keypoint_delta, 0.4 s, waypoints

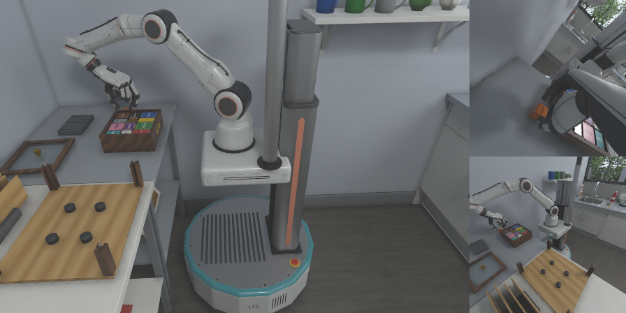R -508 579 1303, 0 100 0, 100 0 4, 44, tips 21 33 176, 34 99 178, 9 99 178, -14 57 94, -31 55 85. Base. Camera 1441, -1 55 83, 100 1 0

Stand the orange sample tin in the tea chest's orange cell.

R500519498521500505479499503t501513500i499492499m500491500r500499500l500500500 B500500500
